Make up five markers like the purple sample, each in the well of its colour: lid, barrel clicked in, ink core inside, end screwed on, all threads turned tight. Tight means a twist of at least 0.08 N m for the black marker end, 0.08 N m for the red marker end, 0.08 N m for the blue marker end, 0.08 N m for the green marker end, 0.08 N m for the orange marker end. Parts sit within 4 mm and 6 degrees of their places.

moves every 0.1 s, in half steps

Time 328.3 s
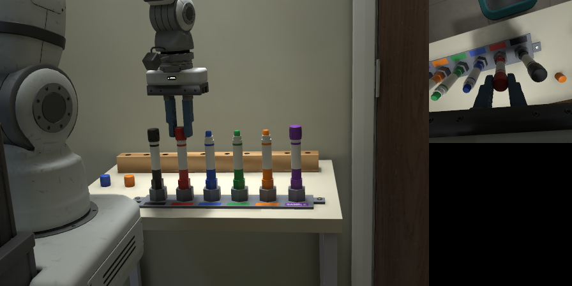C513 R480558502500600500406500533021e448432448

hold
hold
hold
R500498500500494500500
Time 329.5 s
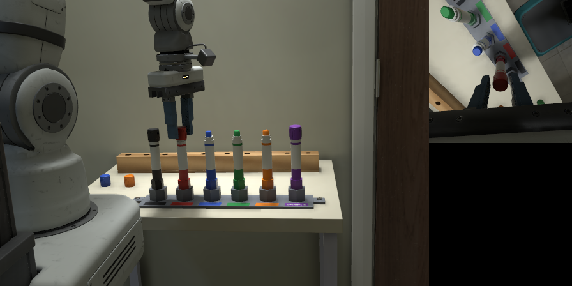C513 R480558502501600500447501415032e448432448

R500500500500370500500
R500500500499370502500
R500498500499370502500
R501500498500370500500
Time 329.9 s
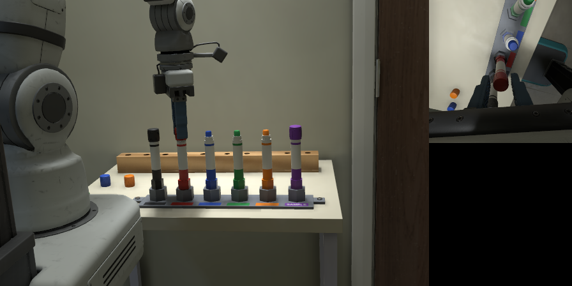C513 R480558502500600500533500406032e448432448

R501500498500370500500
R501500498500370500500
R500498500500372500500
R500500500500372500500
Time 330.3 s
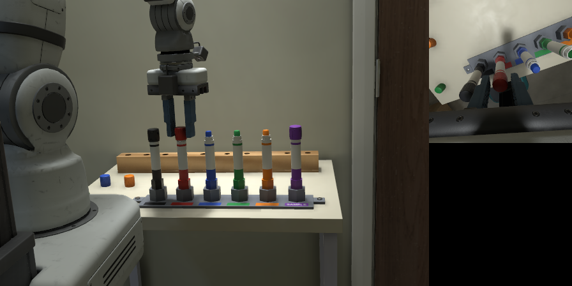C513 R480558502500600500594500467032e448432448

R500500500500370500500
R500500500500370500500
R500500500500370500500
R500500500500370500500
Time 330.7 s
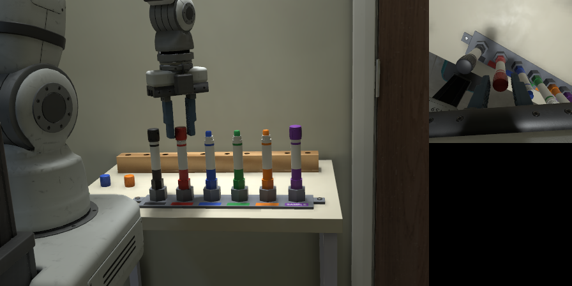C513 R480558502500600500585500553032e448432448

R500500500500370500500
R502500501500370500500
R500498500500370500500
R500498500500370500500
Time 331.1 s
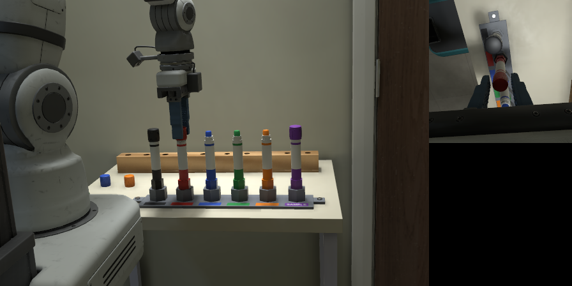C513 R480558502500600500512500599032e448432448

R500500500500370500500
R500500500500376500500
R500500500500398500500
R500500500500426500483
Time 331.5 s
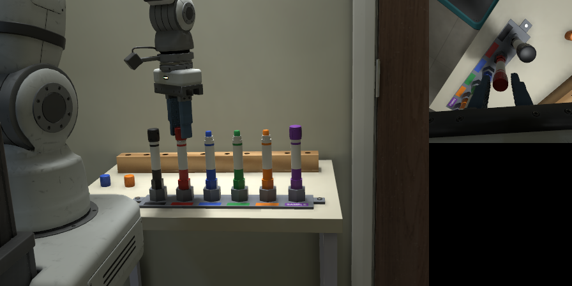C513 R480558502501600500438500579032e448432448

R500500500500460500500
hold
hold
R500500500500506500500
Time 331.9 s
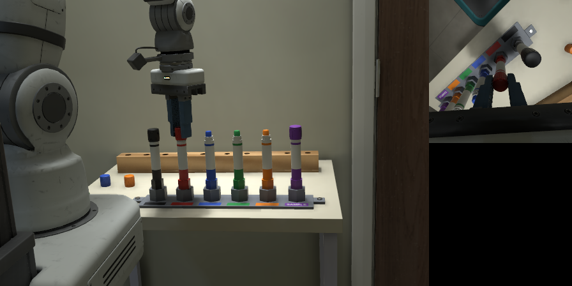C513 R480558502501600500430500571021e448432448

R500500500500528500500
R500500500500556500493
R500500500500590500504
R500500500500614500500
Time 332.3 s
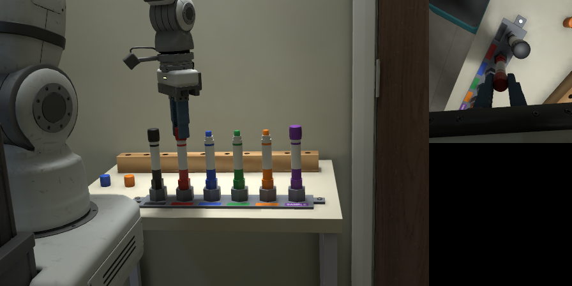C513 R480558502500600500468500595021e448432448

R500500500500626500500
R500500500501630498500
R500500500501630498500
R500500500500630500500
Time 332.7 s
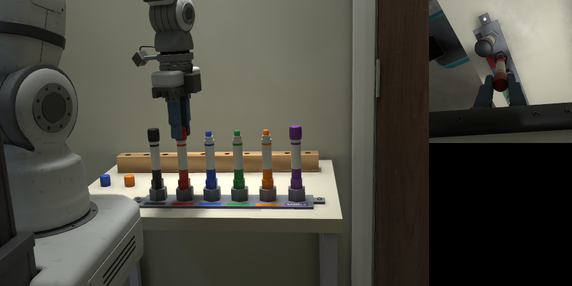C513 R480558502500600500554500584021e448432448

R500500500500630500500
R500500500500630500500
R500500500501630498500
R500500500501630498500
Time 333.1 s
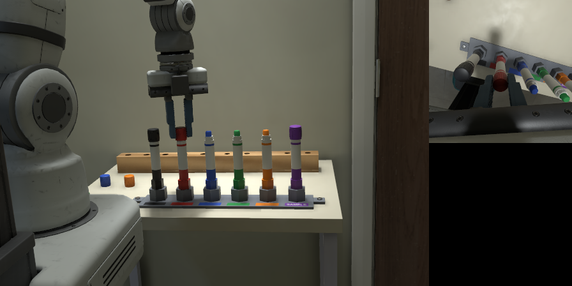C513 R480558502500600500599500511021e448432448

R500500500500630500500
R500500500500630500500
R500500500500630500500
R500500500500630500500
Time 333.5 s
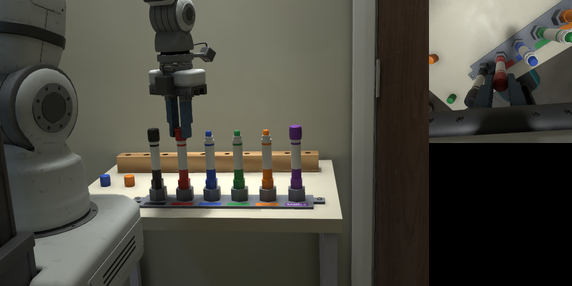C513 R480558502500600500570500429021e448432448

R500500500500630500500
R500500500498630499500
R500500500498628499500
R500500500500628500500
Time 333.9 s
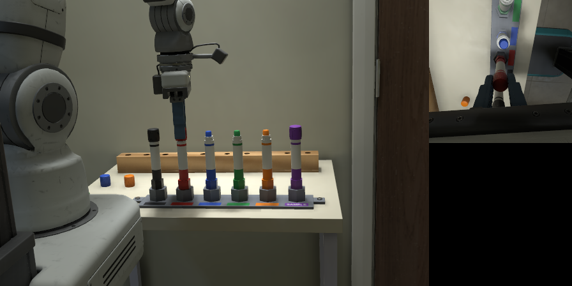C513 R480558502500600500500500400021e448432448

R500500500500630500500
R500500500500630500500
R500500500500630500500
R500500500500630500500
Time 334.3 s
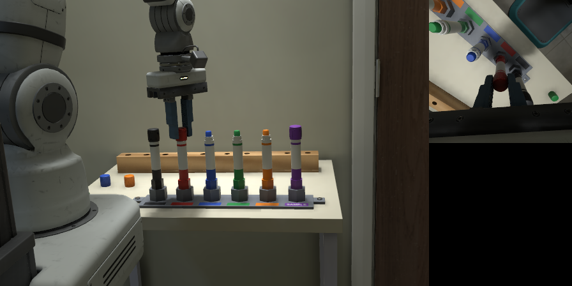C513 R480558502500600500416501446021e448432448

R500500500500630500500
R500500500500626500500
R500500500500602500500
R500500500500574500500
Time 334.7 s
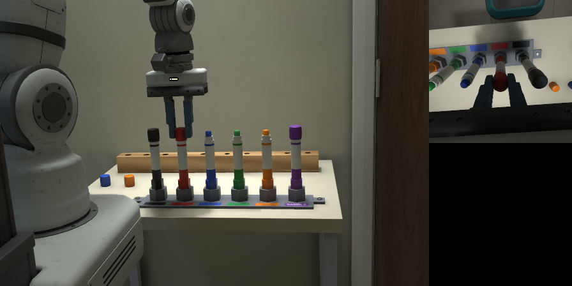C513 R480559502501600500402501521021e448432448

R500500500500540500500
hold
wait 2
R500498500500500500511
hold
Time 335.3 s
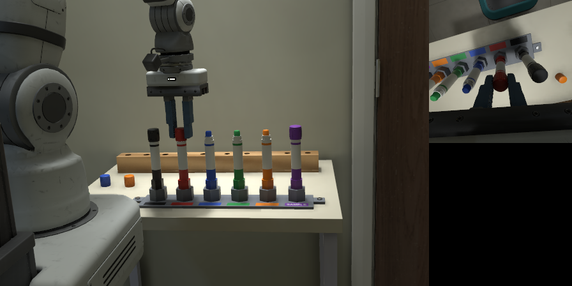C513 R480559502501600500405501533021e448432448

hold
R500500500
hold
hold
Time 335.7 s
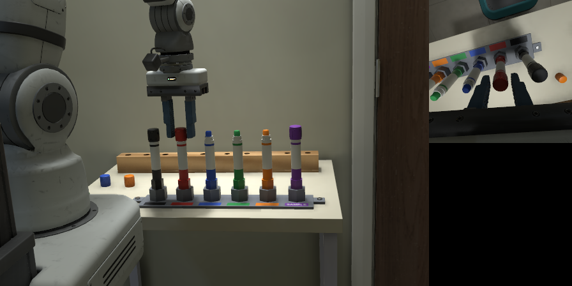C513 R480558502501600500405501533032e448432448

R500500500500486500500
R500500500500460500500
R500500500500428500500
R500500500500400500500
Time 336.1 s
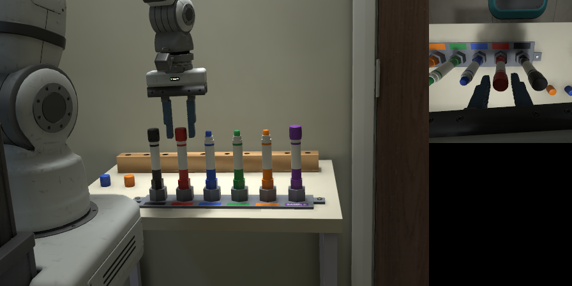C513 R480559502501600500400501499032e448432448

R498500499500382500500
R498500499499374502500
R500498500499374502500
R500500500500374500500
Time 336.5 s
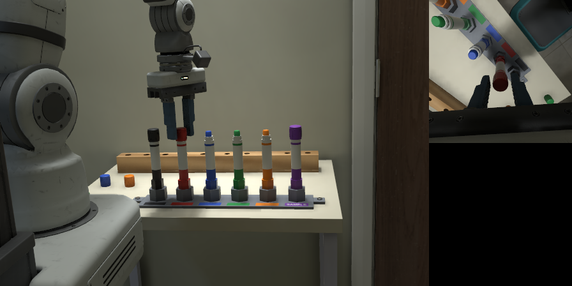C513 R480558502500600500435500424032e448432448

R500500500500374500500
R498500499500374500500
R500500500499374502500
R501500498500374500500
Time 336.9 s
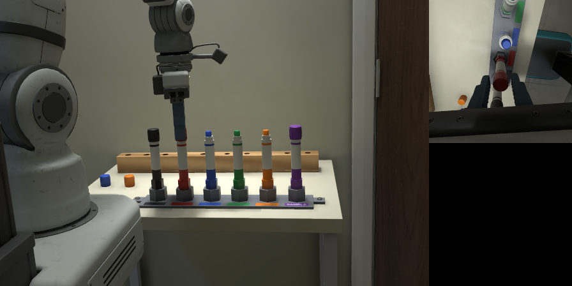C513 R480559502500600500506500400032e448432448

R501500498500374500500
R501498498500374500500
R500498500499374502500
R500500500500374500500
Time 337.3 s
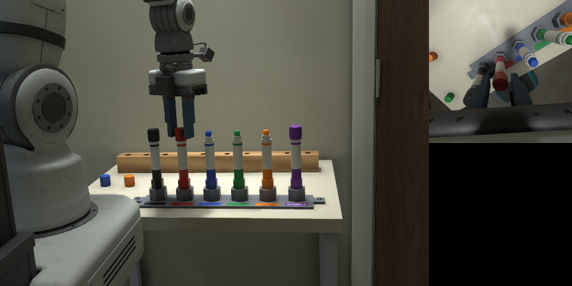C513 R480558502500600500586500449032e448432448

R500500500500374500500
R500500500500374500500
R502500501500374500500
R500500500500374500500
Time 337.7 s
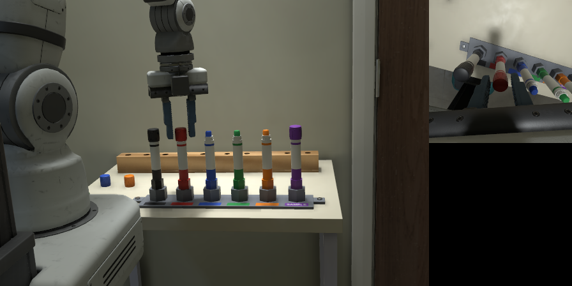C513 R480559502500600500594500533032e448432448

R500500500500388500500
R500500500500414500500
R500500500500446500481
R500498500500476500500
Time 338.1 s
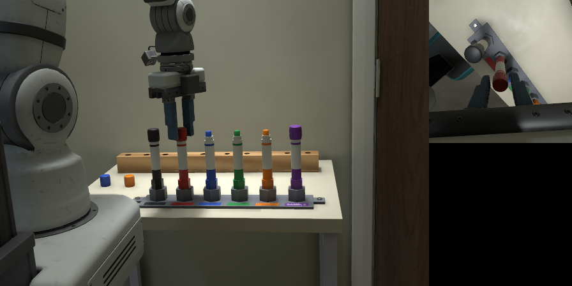C513 R480559502500600500566500575032e448432448

hold
R500500500500500500500
hold
hold
R500502500500514500500
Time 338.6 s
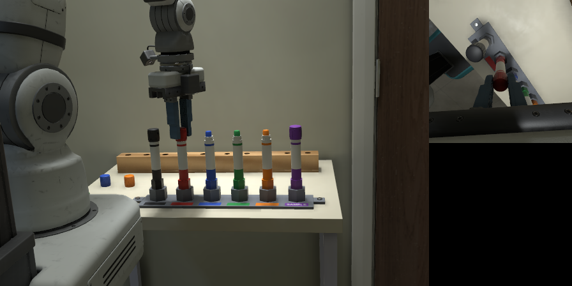C513 R480558502500600500564500577021e448432448

R500508500500540500500
R500512500500572500500
R500518500500602500500
R500520500500620500500
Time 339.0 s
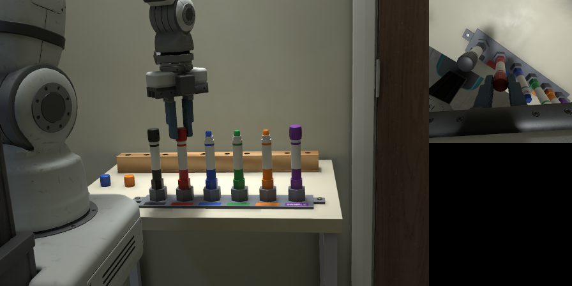C513 R480559502500600501590499543021e448432448

R500518500500626500500
R500516500500626500500
R500514500500628500500
R498514499499628502500
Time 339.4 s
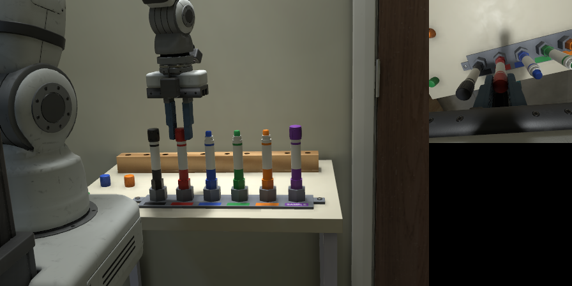C513 R480559502501600501591500459021e448432449

R498514499499628502490
R500514500500628500500
R500514500500628500500
R500514500499628502500
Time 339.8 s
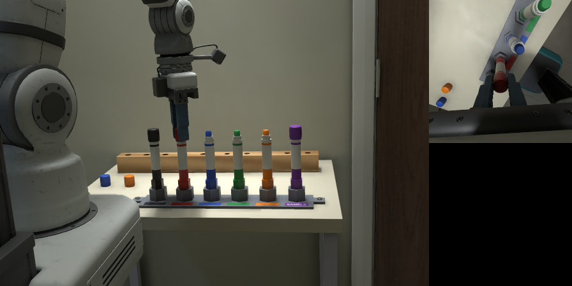C513 R480559502501600501538500408021e448432449

R500514500499628502500
R499514502500630500500
R499514502500630500500
R500514500500628500500
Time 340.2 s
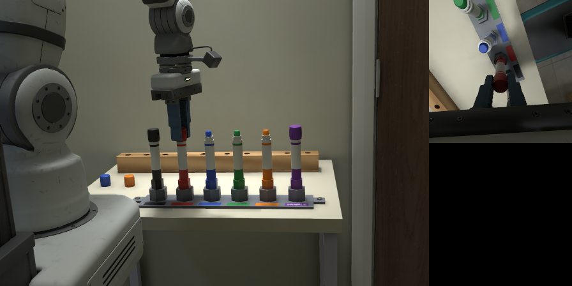C513 R480559502501600500454500411021e448432449

R500514500502628501500
R500514500500628500500
R500514500500630500500
R499514502500614500500
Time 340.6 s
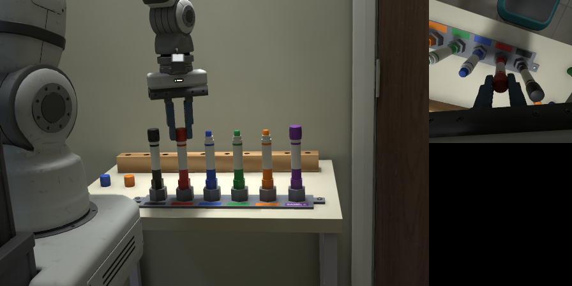C513 R480559502500600500401500489021e449432449

R500514500500590500500
R502516501500556500500
R502516501500528500500
hold
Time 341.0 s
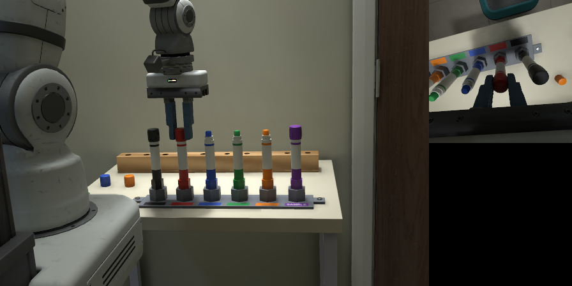C513 R480559502500600500405500531021e449432449

hold
R500508500
R500502500500502500511
hold
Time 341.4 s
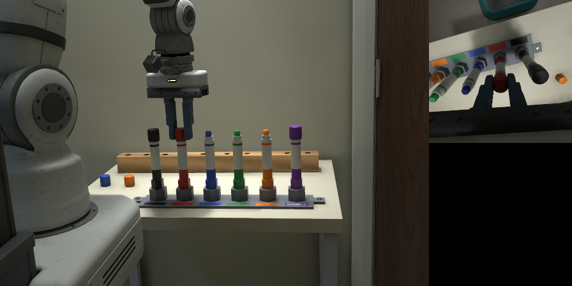C513 R480559502500600500405500532021e448432449

hold
hold
R500496500500496500500
R500480500500476500500
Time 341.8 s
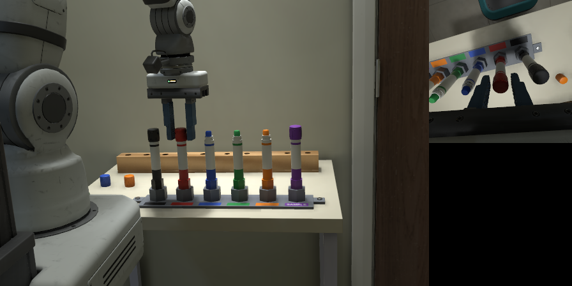C513 R480560502500600500405500533032e449432449

R499460502500450500500
R492440505500422500500
R483432513500404500505
R458454531500394500500
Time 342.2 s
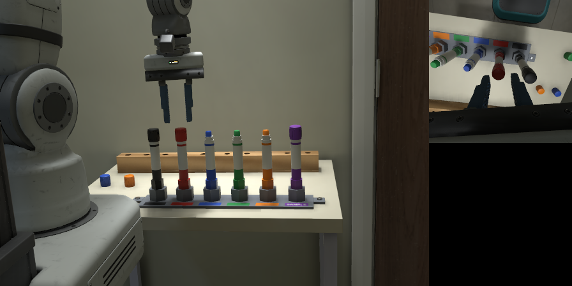C513 R479549503501600500401501485032e444430442

R433486548500394500500
R416520561499394502500
R411540565499394502500
R411554565499392502500
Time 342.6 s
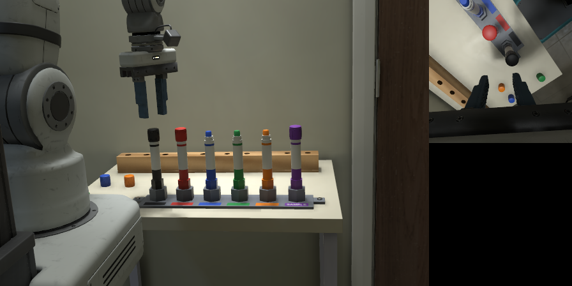C513 R464550514501600500437500422037e442431448

R412560564502392501500
R414566560502394501500
R417568559502394501500
R421572557499394502500
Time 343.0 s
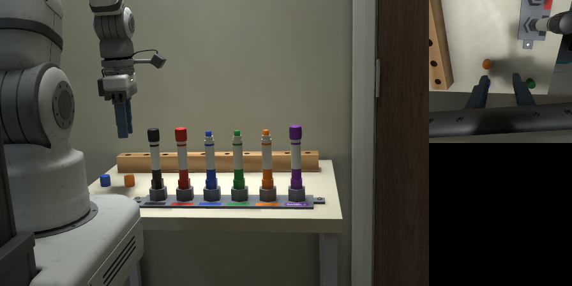C513 R447562526501600500506500400037e439436464

R427574554499394502500
R438570544499402502500
R453558535502412501500
R471542520502434501500
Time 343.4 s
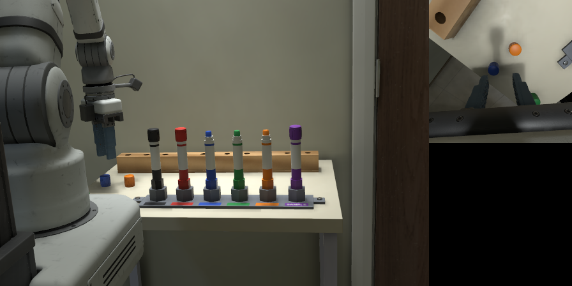C513 R434576535501600500568499427037e434444479

R485528509502456501500
R495516504
R499506502500494500500
hold
